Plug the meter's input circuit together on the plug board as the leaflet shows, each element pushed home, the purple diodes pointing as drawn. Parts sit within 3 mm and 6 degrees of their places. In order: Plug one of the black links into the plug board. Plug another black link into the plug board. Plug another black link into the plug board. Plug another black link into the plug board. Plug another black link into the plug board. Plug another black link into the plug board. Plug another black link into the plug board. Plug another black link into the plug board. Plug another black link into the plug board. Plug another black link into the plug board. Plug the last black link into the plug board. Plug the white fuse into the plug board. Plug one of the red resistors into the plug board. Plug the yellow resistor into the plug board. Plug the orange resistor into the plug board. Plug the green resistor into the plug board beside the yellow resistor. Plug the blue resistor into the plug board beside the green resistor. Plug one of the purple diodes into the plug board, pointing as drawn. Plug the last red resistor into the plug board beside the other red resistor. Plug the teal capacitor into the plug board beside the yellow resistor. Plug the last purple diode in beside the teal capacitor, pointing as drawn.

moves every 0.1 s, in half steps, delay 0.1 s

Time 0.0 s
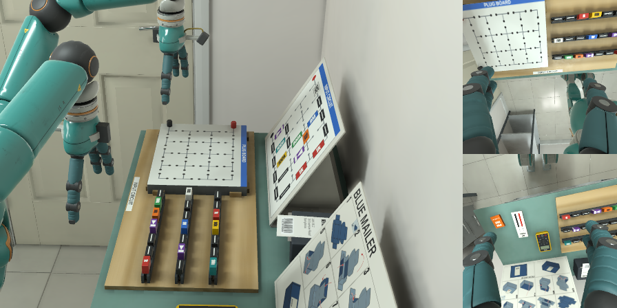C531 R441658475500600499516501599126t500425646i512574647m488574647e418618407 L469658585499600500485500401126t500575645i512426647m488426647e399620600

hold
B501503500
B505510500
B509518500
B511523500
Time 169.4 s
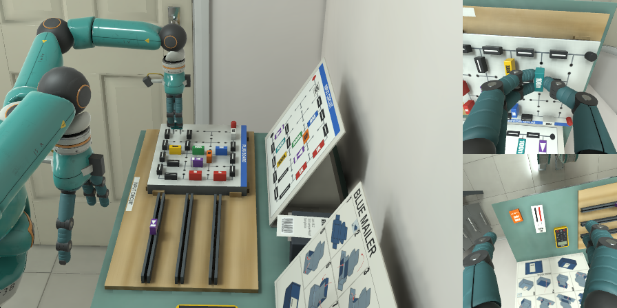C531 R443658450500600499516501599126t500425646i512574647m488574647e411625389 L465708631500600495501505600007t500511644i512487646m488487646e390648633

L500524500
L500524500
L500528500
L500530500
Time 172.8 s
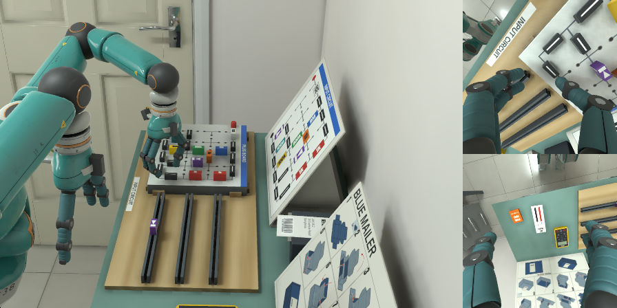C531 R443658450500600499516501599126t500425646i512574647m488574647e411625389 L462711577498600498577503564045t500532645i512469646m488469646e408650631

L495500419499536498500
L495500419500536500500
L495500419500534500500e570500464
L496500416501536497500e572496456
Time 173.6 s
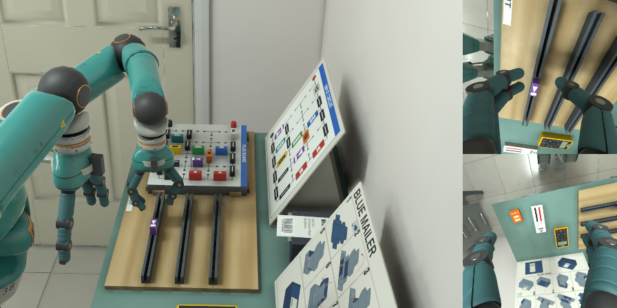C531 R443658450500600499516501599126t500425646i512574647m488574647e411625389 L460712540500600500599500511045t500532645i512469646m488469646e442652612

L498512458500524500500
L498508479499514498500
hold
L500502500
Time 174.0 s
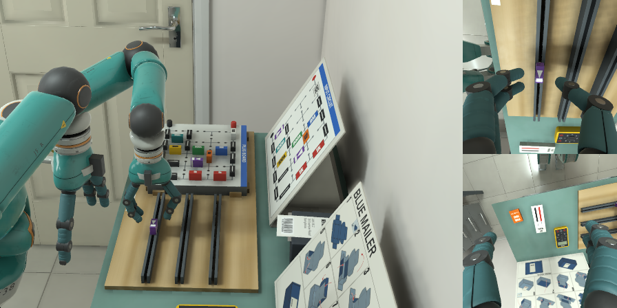C531 R443658450500600499516501599126t500425646i512574647m488574647e411625389 L460714534500600500600500499045t500532645i512469646m488469646e447653607

hold
L500500500
hold
L500508500t500492500i500508500m500508500
L500524500t500489500i500511500m500512500
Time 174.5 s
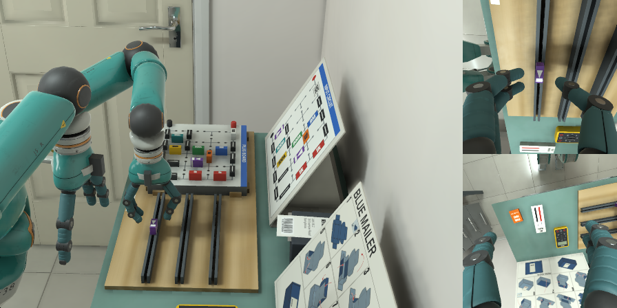C531 R443658450500600499516501599126t500425646i512574647m488574647e411625389 L460714534500600500600500499045t500531645i512469646m488469646e447653607

L500530500t500489500i500511500m500512500
L501524502t500489500i500511500m500512500
L500514500t500490500i500511500m500511500
Lt500493497i500505498m500506498
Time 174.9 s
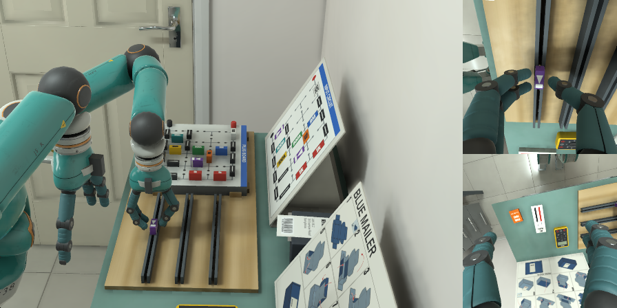C531 R443658450500600499516501599126t500425646i512574647m488574647e411625389 L460719534500600500600500499017t500518645i512483646m488483647e447656608

Lt500498500i500502500m500502500
Lt500492497i500506498m500507498
L500492500t500480491i500516494m500516494
L500480500t500469482i500525488m500525487
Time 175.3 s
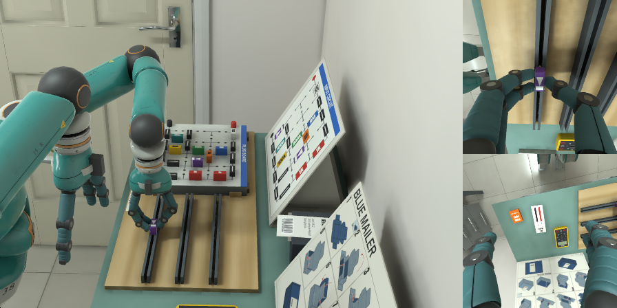C531 R443658450500600499516501599126t500425646i512574647m488574647e411625389 L459719534500600500600500499010t500514645i512486646m488487646e447655607

L501464502500494500500t500470482m500525487
L500446500499484503500t500472483i500523489e492472498
L501442509499474503500t500473484m500523488
L501454523500468500500t500474485i500522490m500523489
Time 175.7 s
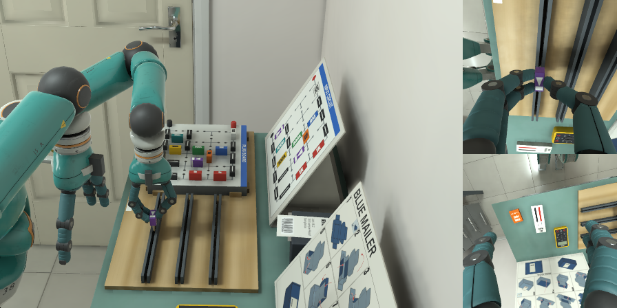C531 R443658450500600499516501599126t500425646i512574647m488574647e411625389 L460712534500600500600500505007t500512644i512487646m488488646e446652608

L501472548500466500500t500475486
L503490571499466503500i500521490m500522489
L504498591499464503500
L507500602501464502500
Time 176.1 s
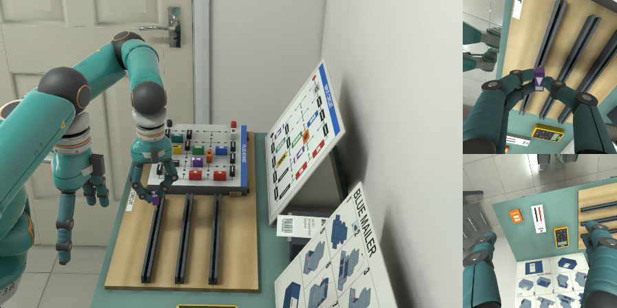C531 R443658450500600499516501599126t500425646i512574647m488574647e411625389 L460705546499600499594502533008t500512644i512487646m488488646e433650619

L506500605501464502500
L505500606500464500500t500476487m500522490
L506500605500466500500
L507500606501466502500
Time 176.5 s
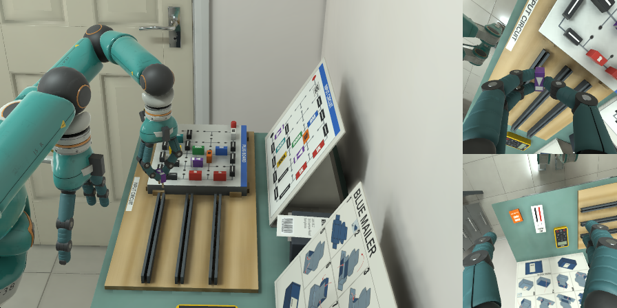C531 R443658450500600499516501599126t500425646i512574647m488574647e411625389 L461705567498600498583502555008t500512644i512487646m488488646e418650628

L506500608501464502500i500520491
L505500606500464500500e435504515
L505500606500464500500
L505500603500466500500t500477487m500521490
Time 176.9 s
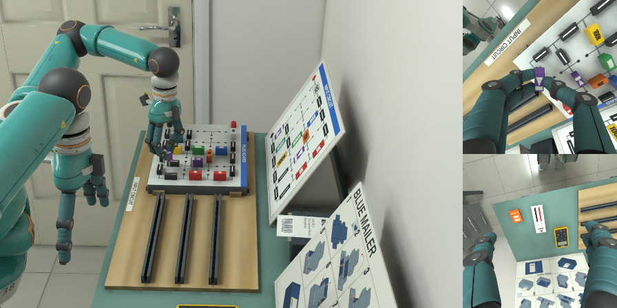C531 R443658450500600499516501599126t500425646i512574647m488574647e411625389 L463705593498600497563503578008t500512644i512487646m488487646e398650633

L506500605500464500500
L506500605500464500500
L506500608500464500500
L507500606500464500500e488502501
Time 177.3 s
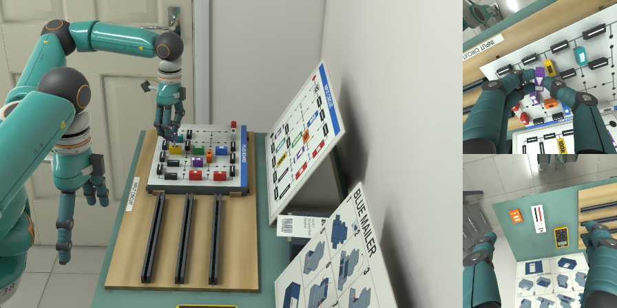C531 R443658450500600499516501599126t500425646i512574647m488574647e411625389 L464705614499600496542504590008t500512644i512487646m488487646e392649633

L507500602500464500500e498506501
L506502598500466500500
L504506584500468500500
L502508564500472500500
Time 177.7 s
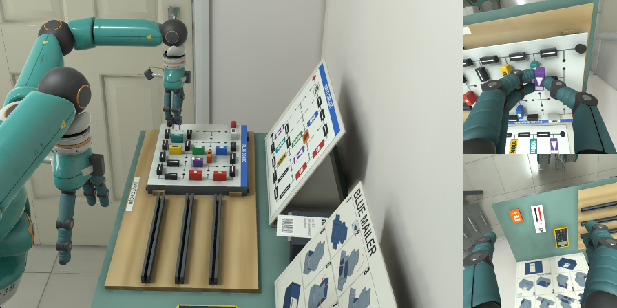C531 R443658450500600499516501599126t500425646i512574647m488574647e411626389 L465705639500600494513506599008t500512644i512487646m488487646e391649633

L503506539500480500500
L501504516
L499502503503498501500
hold
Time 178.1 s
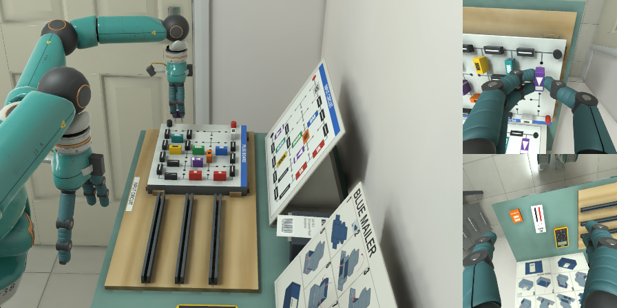C531 R443658450500600499516501599126t500425646i512574647m488574647e411626389 L465706646500600494501506600008t500512644i512487646m488487646e392649633

hold
L502516499501502497500
L502532499502504496500
L502530499
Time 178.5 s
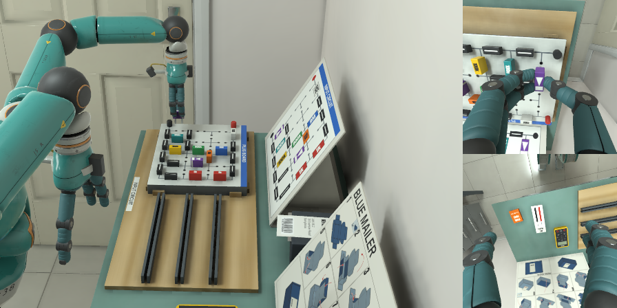C531 R443658450500600499516501599126t500425646i512574647m488574647e411626389 L466708646501600495502505600008t500512644i512487646m488487646e392649633

L500524500500502500500
L500526500
L500528500m500522489
L500530500
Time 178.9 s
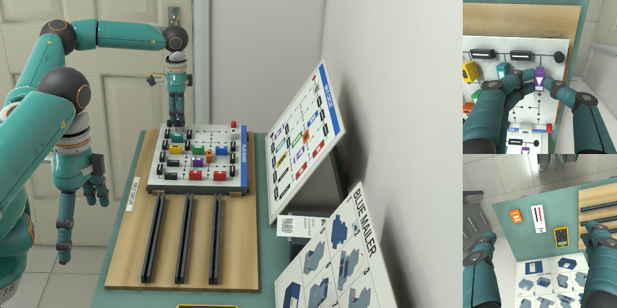C531 R443658450500600499516501599126t500425646i512574647m488574647e411626389 L466714646501600496503504600008t500512644i512487646m488487646e392649633

L500534500i500521490
L500530500
L500528500t500473485i500522490m500523489
L500510500t500472483i500523489m500524488e499508503
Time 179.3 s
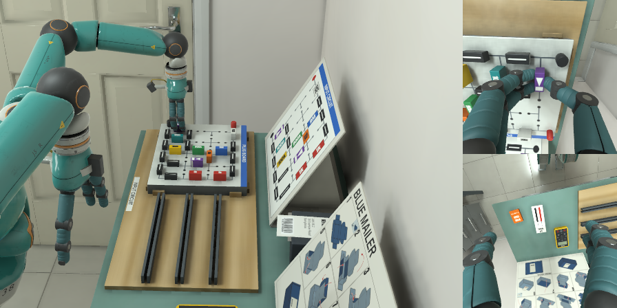C531 R443658450500600499516501599126t500425646i512574647m488574647e411626389 L466718646502600496503504600007t500512644i512487645m488488646e392649633

L500498500t500470482i500524488m500525487
L500498500
L500498500
hold
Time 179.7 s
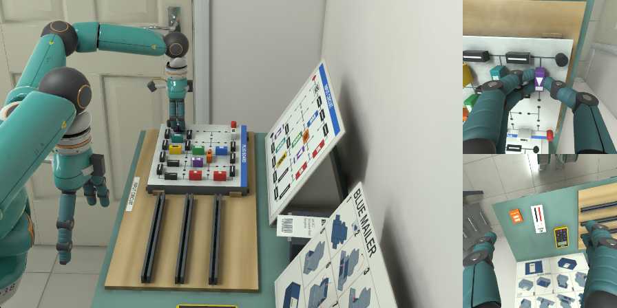C531 R443658450500600499516501599126t500425646i512574647m488574647e411626389 L466718646501600496503504600007t500512644i512487645m488488646e392650634

L500498500
Lt500477488i500519492m500519491
L500500500t500492497i500507498m500507498
Lt500501500i500499500m500499500
L500500500t500502500i500498500m500498500
L500494500t500503500i500497500m500497500
L500474500t500503500i500496500m500496500
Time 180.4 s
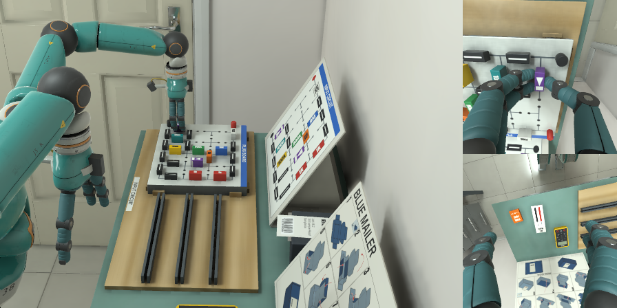C531 R443658450500600499516501599126t500425646i512574647m488574647e411625389 L466718646501600496503504600012t500514644i512485646m488486646e392650634

L497452499t500513500i500488500m500487500
L495436496t500521501i500480500m500480500
L492428491t500527501i500474500m500474500
L482432481t500528501i500472500m500472500
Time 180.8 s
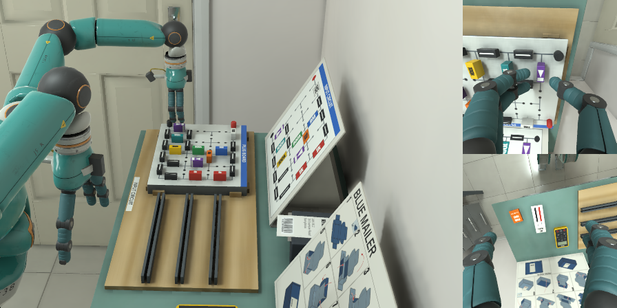C531 R443658450500600499516501599126t500425646i512574647m488574647e411625389 L465706645501600496503504600043t500531645i512471646m488471647e390649633

L474438472t500528500i500472500m500471500e477502501
L466446465t500529499i500474500m500476500
L464458462t500519500i500481500m500478499
L468470464i500486499m500485499
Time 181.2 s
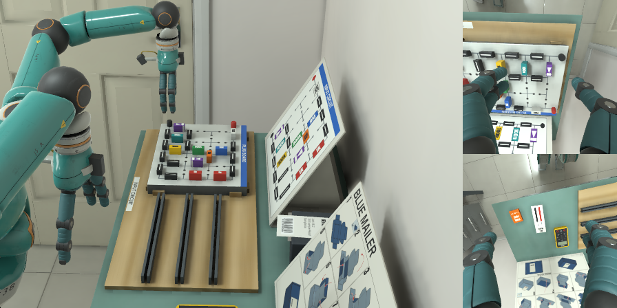C531 R443658450500600499516501599126t500425646i512574647m488574647e411625389 L459693639502600496503504600112t500566646i512437647m488437647e384649633

L475480471t500506500
L486490483i500496500
L494498495
hold
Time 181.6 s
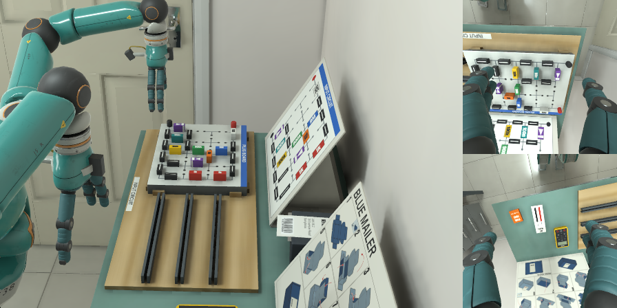C531 R443658450500600499516501599126t500425646i512574647m488574647e411625389 L454689634502600496503504600126t500575646i512426646m488425646e381648633

hold
hold
hold
hold
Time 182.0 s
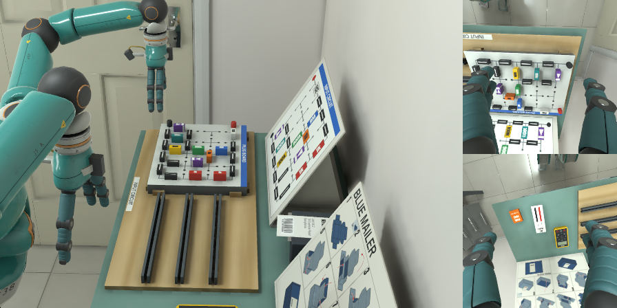C531 R443658450500600499516501599126t500425646i512574647m488574647e411625389 L454689634501600496503504600126t500576646i512426647m488425646e381648633

hold
hold
hold
hold
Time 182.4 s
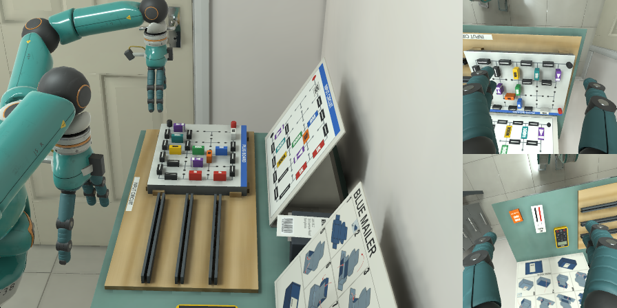C531 R443658450500600499516501599126t500425646i512574647m488574647e411625389 L454689634501600496503504600126t500576646i512426647m488425646e381648633

done
